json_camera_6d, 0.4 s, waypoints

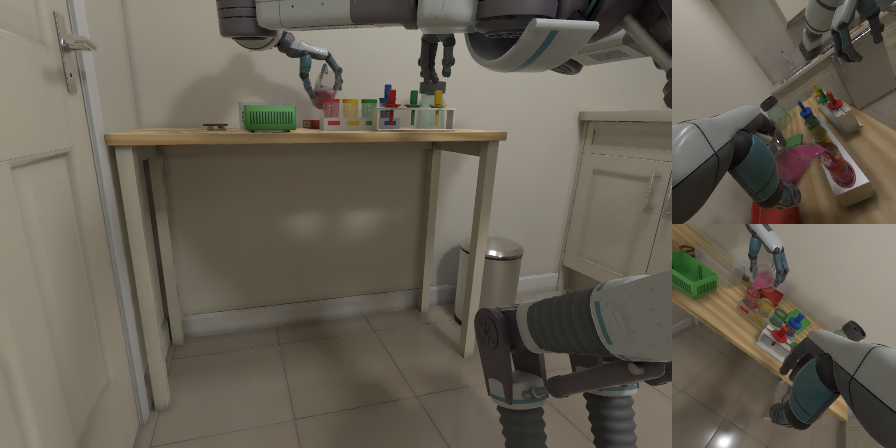R 265 -393 979, 4 99 17, -32 -15 94, 52, tips 22 22 153, 30 95 155, 6 94 155. L -37 -442 1233, 28 88 39, -90 38 -21, 70, tips 22 -12 154, 30 -104 155, 5 -101 155. Camera 887, 0 -96 -28
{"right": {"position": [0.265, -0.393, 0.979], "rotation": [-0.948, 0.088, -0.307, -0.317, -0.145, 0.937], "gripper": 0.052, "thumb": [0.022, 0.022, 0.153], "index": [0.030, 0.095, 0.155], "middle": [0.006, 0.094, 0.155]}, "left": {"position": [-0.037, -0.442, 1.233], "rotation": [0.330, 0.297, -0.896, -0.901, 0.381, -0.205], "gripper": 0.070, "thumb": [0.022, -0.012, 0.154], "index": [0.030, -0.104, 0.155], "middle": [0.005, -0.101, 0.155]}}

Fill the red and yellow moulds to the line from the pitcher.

{"right": {"position": [0.265, -0.393, 0.979], "rotation": [-0.948, 0.088, -0.307, -0.317, -0.145, 0.937], "gripper": 0.052, "thumb": [0.022, 0.021, 0.153], "index": [0.030, 0.095, 0.155], "middle": [0.006, 0.094, 0.155]}, "left": {"position": [-0.037, -0.441, 1.235], "rotation": [0.330, 0.262, -0.907, -0.897, 0.385, -0.216], "gripper": 0.055, "thumb": [0.024, -0.051, 0.147], "index": [0.029, -0.080, 0.152], "middle": [0.006, -0.088, 0.152]}}
